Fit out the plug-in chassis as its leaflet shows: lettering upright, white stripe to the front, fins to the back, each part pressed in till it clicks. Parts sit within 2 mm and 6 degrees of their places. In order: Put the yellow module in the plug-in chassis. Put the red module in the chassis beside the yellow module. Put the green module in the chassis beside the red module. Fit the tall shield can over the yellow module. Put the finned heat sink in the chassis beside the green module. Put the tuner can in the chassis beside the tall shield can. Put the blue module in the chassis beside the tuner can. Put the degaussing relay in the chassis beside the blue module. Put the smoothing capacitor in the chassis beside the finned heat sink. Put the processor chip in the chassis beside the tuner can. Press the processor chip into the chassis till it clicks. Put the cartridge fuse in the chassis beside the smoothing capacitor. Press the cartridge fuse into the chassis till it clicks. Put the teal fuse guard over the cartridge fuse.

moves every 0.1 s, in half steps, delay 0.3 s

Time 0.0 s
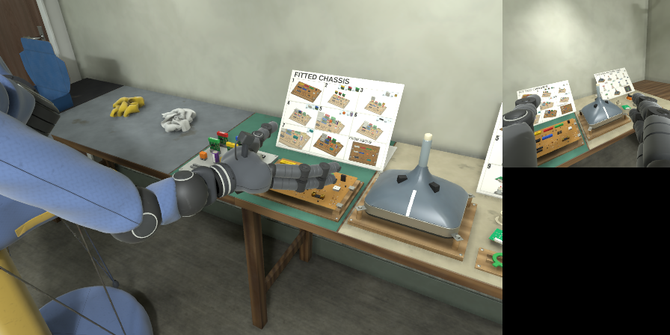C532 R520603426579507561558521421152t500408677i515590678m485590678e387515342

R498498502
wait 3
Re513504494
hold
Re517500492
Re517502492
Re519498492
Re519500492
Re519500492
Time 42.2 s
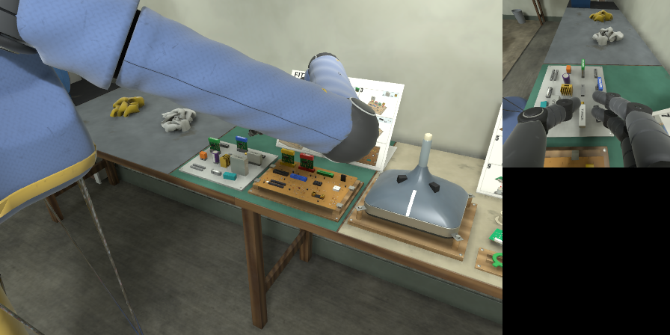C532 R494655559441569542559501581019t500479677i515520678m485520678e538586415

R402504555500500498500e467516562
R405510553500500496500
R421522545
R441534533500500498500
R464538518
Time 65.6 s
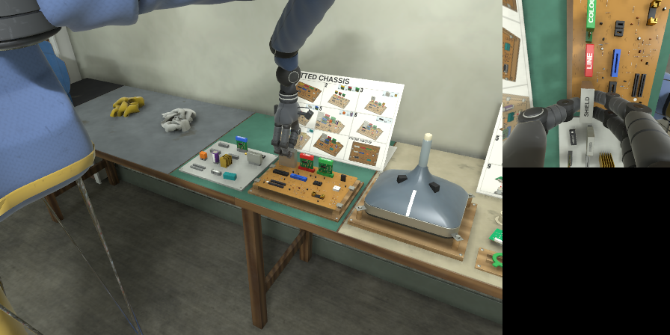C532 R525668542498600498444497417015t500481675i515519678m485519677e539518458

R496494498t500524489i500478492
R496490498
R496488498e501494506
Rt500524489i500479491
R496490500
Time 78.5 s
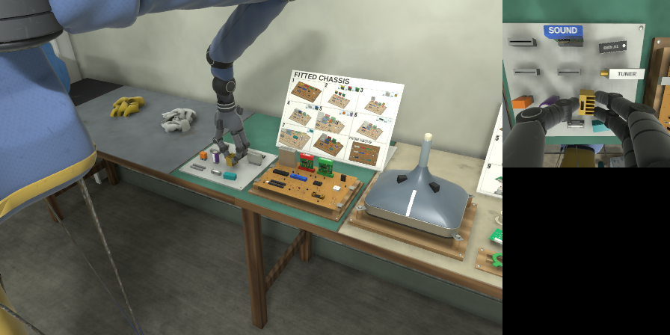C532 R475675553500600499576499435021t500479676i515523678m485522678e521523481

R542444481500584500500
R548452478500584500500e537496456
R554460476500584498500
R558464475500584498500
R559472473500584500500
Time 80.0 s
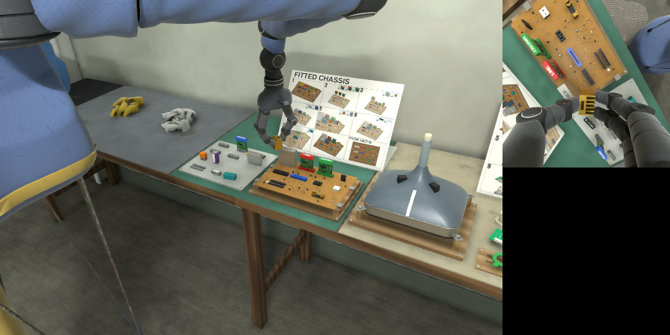C532 R519653535502600501402502482021t500479676i515522678m485522678e549528439

R563496473502582500500e515516454
R565496470502584500500e513518456
R565498470502584500500e512512460
R565496470502584500500e511490471
R565496470502584500500e511490469
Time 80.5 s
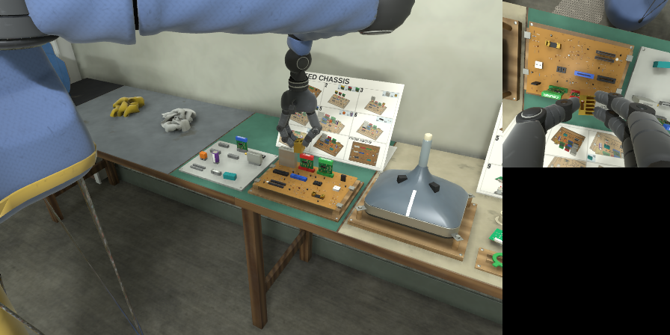C532 R537653527502600501416501555021t500479676i515522678m485522678e553533427

R565496472504582500500e510506465
R563502471504584500500e508520463
R563508471502584500500
R561516473502584500500
R552532476504582500500
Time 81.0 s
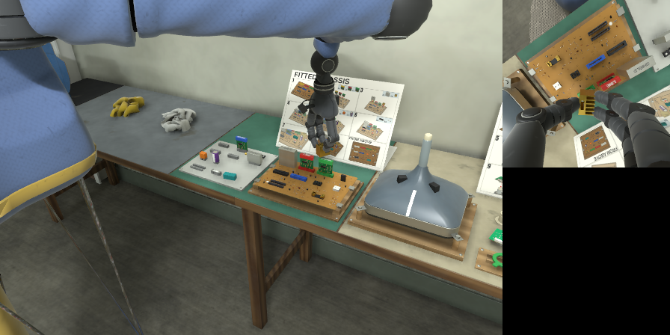C532 R555653520503600502478499598021t500479676i515522678m485522678e556533417

R542540481504578500500
R525542487502560500500e493538495
R509534495502542500500e494526503
R500524498502522498500
R496512500
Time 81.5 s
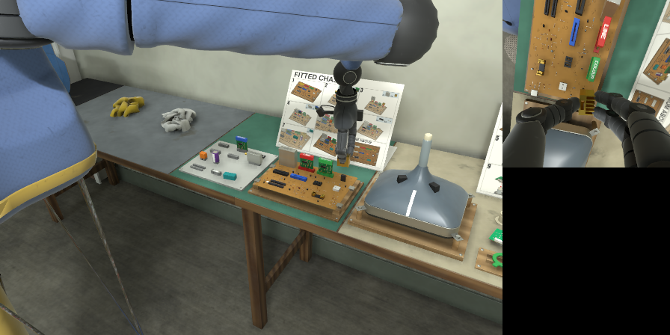C532 R568662514503600502546497589021t500479676i515522678m485522678e556542411

R496504500
hold
hold
R498496498500500500500
hold
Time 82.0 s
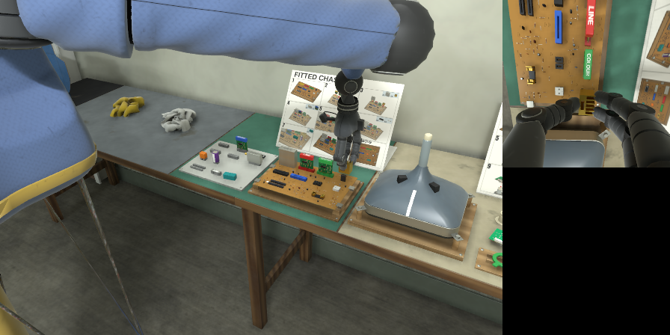C532 R568666514504600502554496584021t500479676i515522678m485522678e556544411

hold
R496496500
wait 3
R496500500502498502500
R494504501502496504500
R496506498
R496504500
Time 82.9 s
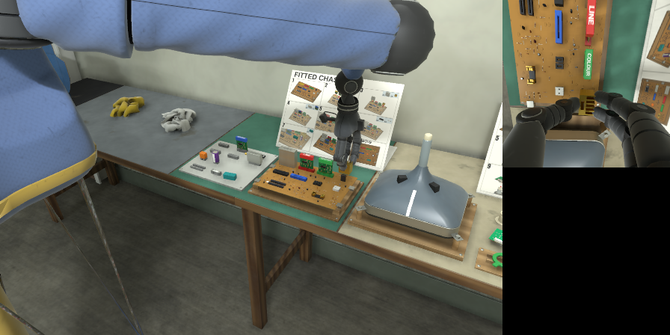C532 R568666514504600502554496584021t500479676i515522678m485522678e556544411

R496506500502500500500
R496508500
R498510498
R498508500
hold
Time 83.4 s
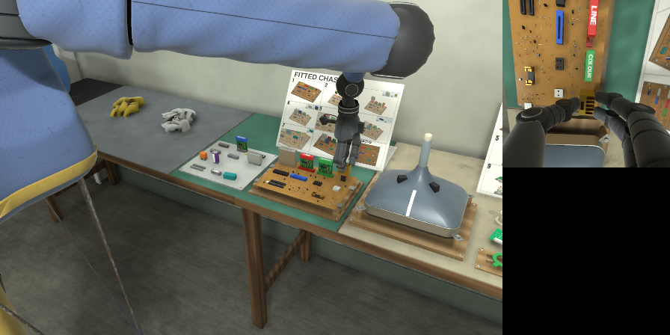C532 R568669514502600504553496585021t500479676i515522678m485522678e556546410

hold
hold
R498504500
R498510500
R496514500
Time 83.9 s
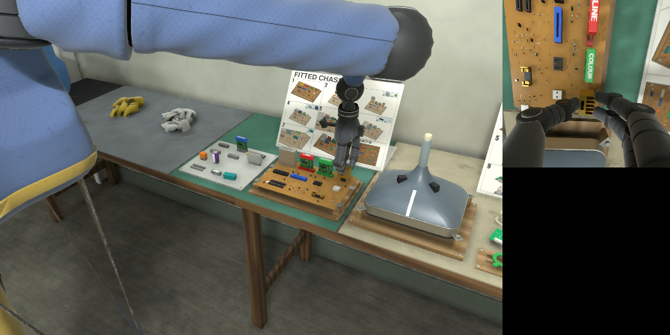C532 R568671514502600504553496585021t500479676i515522678m485522678e555546411

R496514500
R496516500
R498514500
R498520500
R498524500i500481493
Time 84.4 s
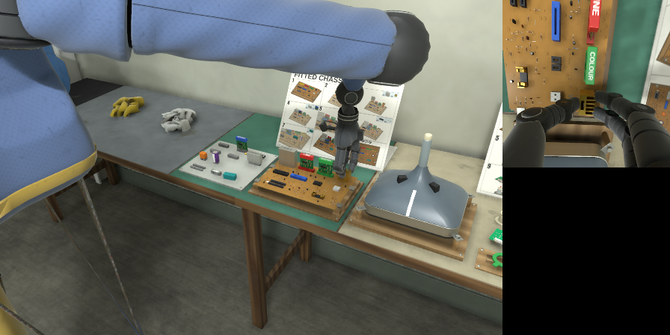C532 R568674514502600504553496585021t500479675i515523678m485522678e555548411

R498524500t500522491i500482494m500482494
R498520500i500481493m500481493
R498510500t500524490m500480493
R498500500i500480493
R498494500
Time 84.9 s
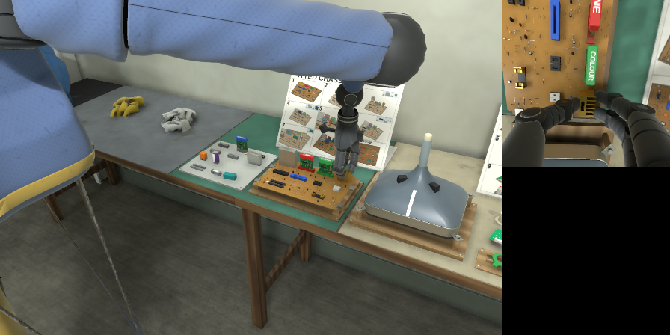C532 R568675514502600504553496585020t500480675i515523677m485522677e554549412

R498488500
R496488500
Rt500524489i500482493m500482493
hold
Rt500523490i500483494
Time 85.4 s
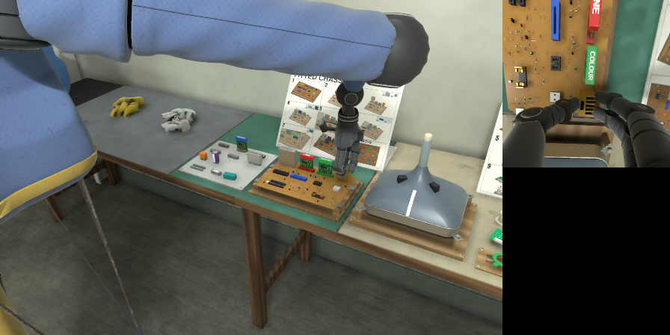C532 R568674514502600504553496585021t500479676i515522678m485521678e555549411

Rt500518493i500487495m500487495
R496494500t500506498i500496499m500495499
R496496500t500499500i500501500m500501500e499498510
Rt500498500i500502500m500502500
R498498500t500497500i500503500m500503500
Rt500497500i500503500m500503500
Ri500502500
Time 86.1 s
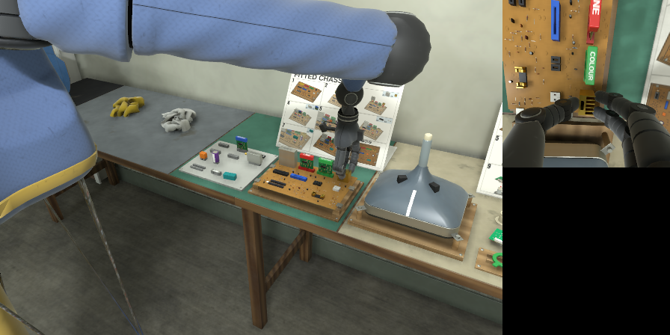C532 R568674514502600504553495585025t500476676i515524678m485523678e555548411

R496496498t500499500i500500499m500501500
R496486498t500499500i500499500
R498474498i500500501
R498458500i500501501
R492448503t500499500m500501500
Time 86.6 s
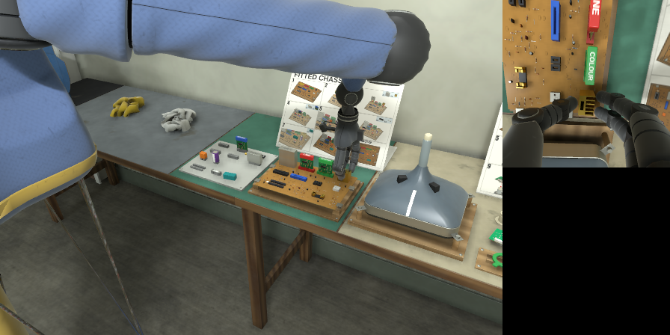C532 R567674514502600504553496585030t500474676i515526677m485526678e555548411

R470444516500500498500
R443450531502500498500
R418470544504500498500e493498531
R407488551504500498500e489506542
R403498553504500496500e485512548
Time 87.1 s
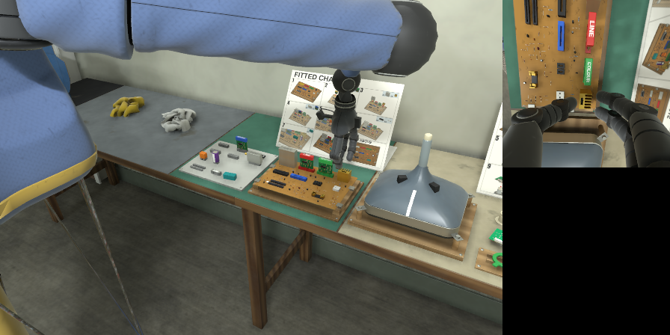C532 R562662517503600505553494585032t500472676i515527678m485527678e556543411

R403498553506502497500e484516550
R401496553506502497500
R403496553506500497500
R403498553506500497500
R403496553504500498500e475516559
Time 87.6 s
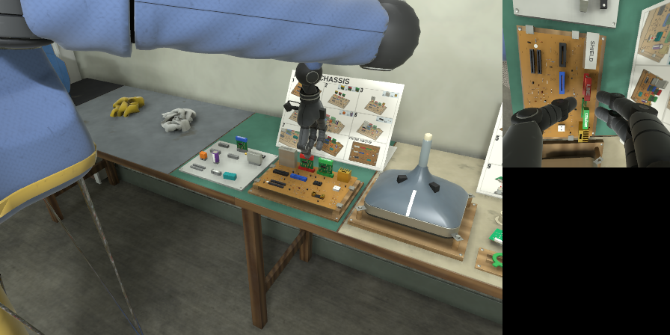C532 R538661531506599509553489584032t500472676i515527678m485527678e553545422

R403496553504500496500e471512566
R405498553506500495500e469512566
R405502551506500497500
R409506549506500497500
R422518541
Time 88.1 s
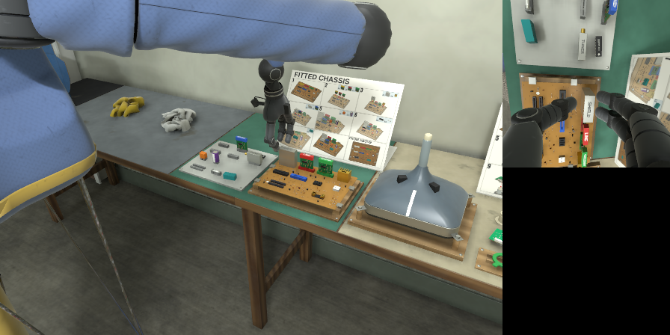C532 R513661545510599513553483583032t500472676i515527678m485527678e545549438

R441530531504500498500
R464532518
R479528508502500498500e487516512
R490520503
R496512500
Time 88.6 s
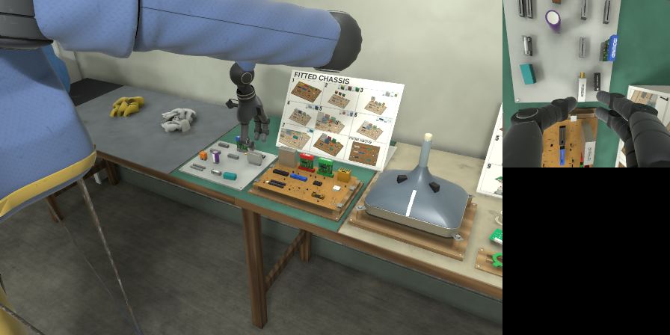C532 R496667555511598516553480583032t500472676i515527678m485527678e537556450

R498504500
R498500500502500500500
hold
hold
hold
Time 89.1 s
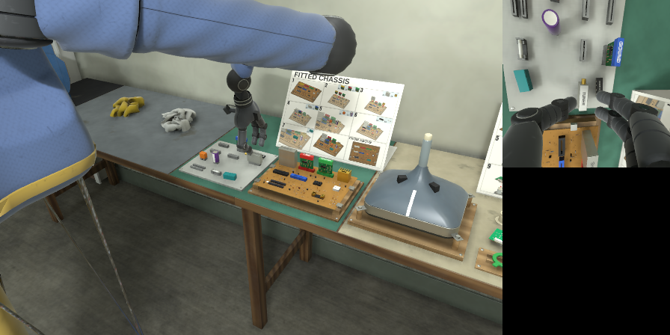C532 R495670556512598517553479582032t500472676i515527678m485527678e536557451

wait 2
R496508498500502500500i500498499m500499499
R496518496t500506498i500494498m500495498
R496524498500502500500t500502500i500496500m500497500
R498522500t500505499i500496499m500497499
R498518500t500512496i500491497m500491497
R498512498t500501500i500499500m500499500
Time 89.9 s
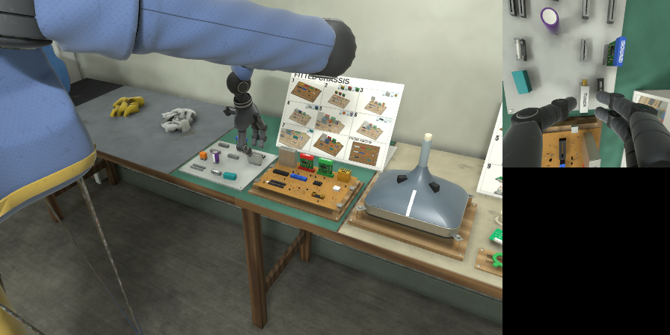C532 R495673555512598517553479582027t500475675i515523677m485524677e535559451

Rt500505499i500495499m500495500
Rt500495503i500503502m500504502
R498498500t500500501i500500501m500500501
hold
Rt500497501i500503501m500502501
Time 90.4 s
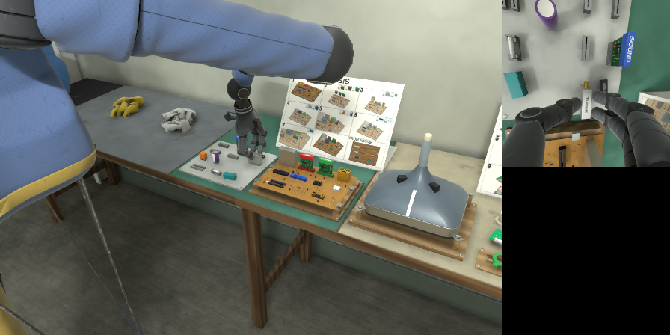C532 R495677555512598517554479582016t500481674i515519677m485519677e535561450

Rt500502501i500497500m500498500
Rt500503501i500496500m500496500
R498500500i500495500
Rt500502500i500499500m500496500
Rt500505498i500496499m500497499
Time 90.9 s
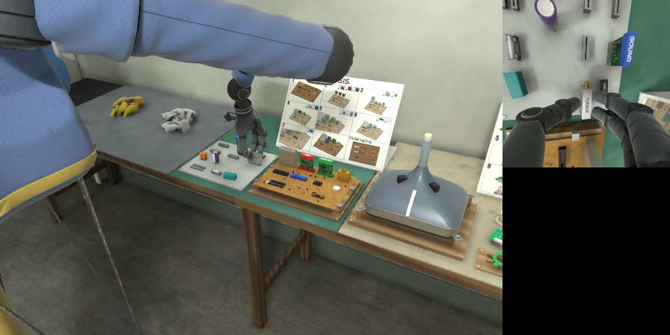C532 R495677555512598517554479582019t500479676i515520678m485521678e535561450

Rt500515494i500488496m500490496
R498496498t500524489i500481492m500483493
R498486498t500525488i500480491m500482492
R498472498m500481492
R503456494498500500500i500481492m500482493e510474501
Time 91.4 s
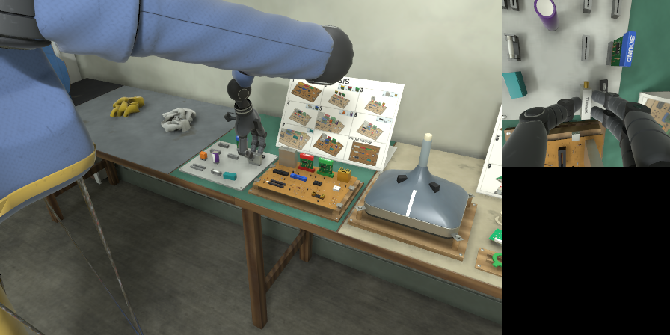C532 R495677555512598517554479582012t500482676i515517678m485518677e535561450

R512444483e519464492
R530440462496500500500
R547448438496500502500
R563468420496500502500
R569488414494500503500e543484415
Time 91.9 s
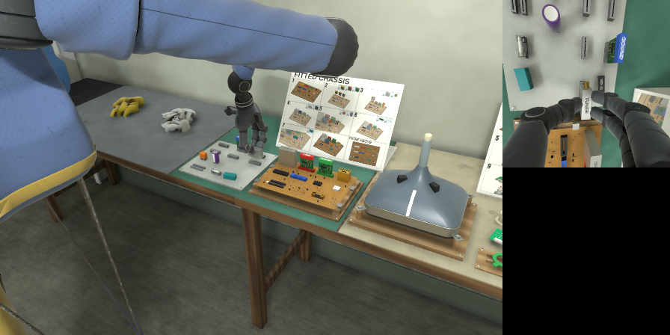C532 R497668553512598517554479582011t500483676i515516678m485517677e539554447

R562504423e534486426
R549510438496498500500e525494437
R531520458t500523489m500483493
R517524476496500500500
R507520489
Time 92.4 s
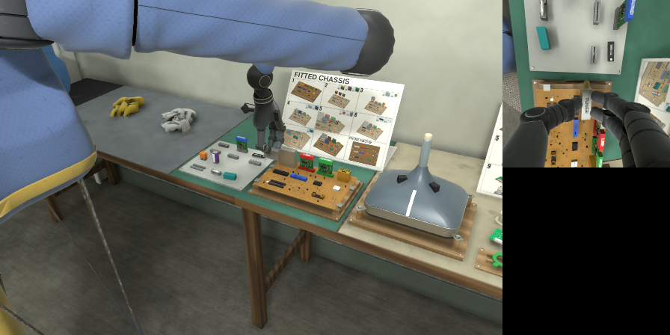C532 R513663533510599514554483582011t500483676i515516677m485517677e550550427

R500512496
R498504498500500500500
hold
hold
R496498500
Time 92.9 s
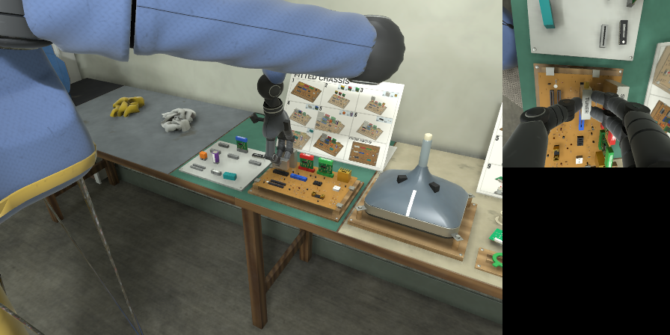C532 R517668528510599512554485583011t500483676i515516677m485517677e550553424

hold
hold
hold
R498498500507500505500
R498502500512502513500
R502504498510502513500
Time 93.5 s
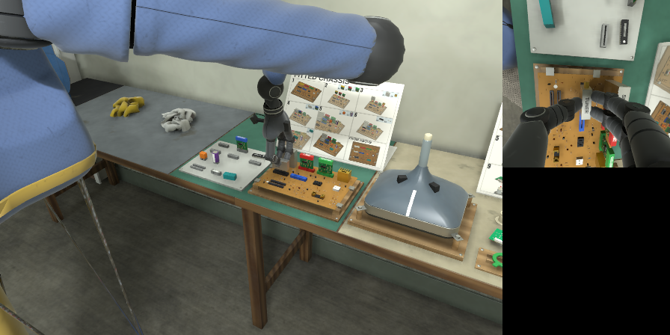C532 R517669528509599512554485583011t500483676i515516677m485517677e550553424

R504502498507500507500
R502506500502500500500
R500512498497500494500
R494514501493500489500
R491510505493500489500
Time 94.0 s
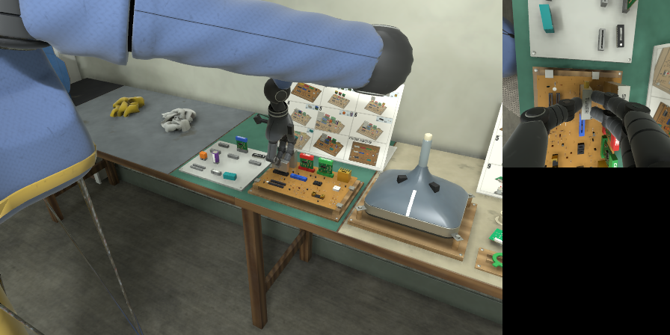C532 R518670528502598518555484582011t500483676i515516677m485517677e551555417

R492508503495500493500
hold
hold
R498510498
R498514500
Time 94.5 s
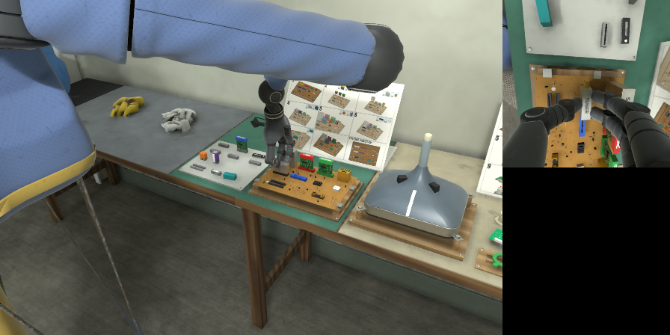C532 R517672529509599514554484582011t500483676i515516677m485517677e550555423

R498522500
R498528500t500524488m500482493
R498526500
R498524500t500525488i500480492m500481493
R498514500
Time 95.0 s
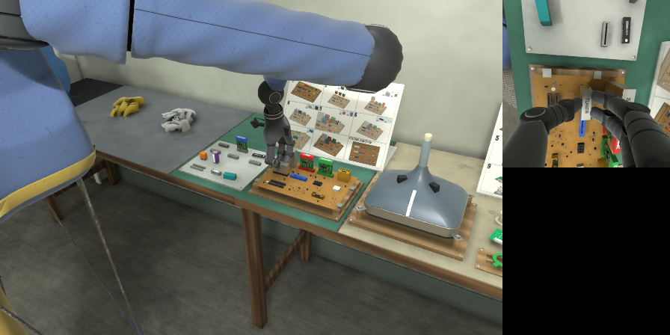C532 R517672528509599514554483582011t500483675i515516677m485517677e549556423

R498502500e500496502
R498496500
R498490500
hold
R496490500
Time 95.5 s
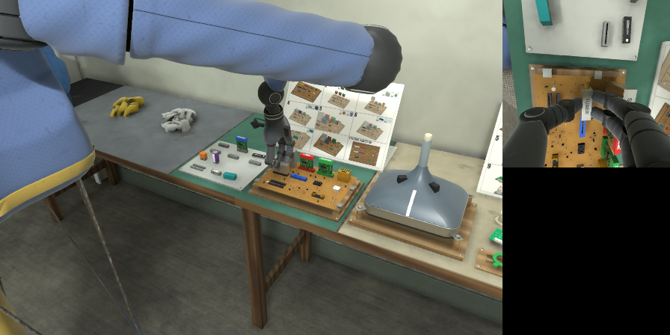C532 R517672528509599513554484583011t500484675i515517677m485517677e549555423

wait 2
R498494500t500513494i500489496m500490496
R498498500t500500499i500499500m500499500
Rt500499500i500501500m500501500
Rt500498500i500503500m500503500
Rt500498500i500503500m500503500
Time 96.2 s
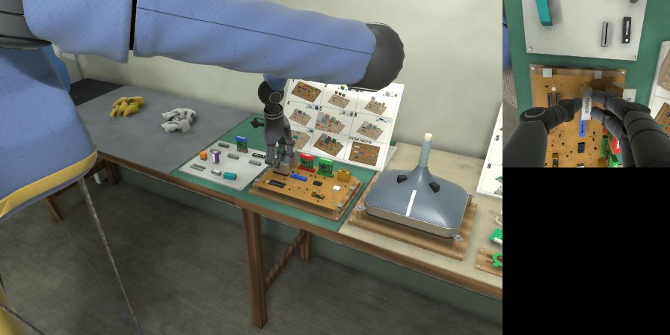C532 R517672529509599513554484582012t500482676i515517678m485517678e550555423

hold
R498496500i500501500m500500499
R496488500m500499500
R496476500m500500501
R498458500t500499501i500501500m500501501
R494448505
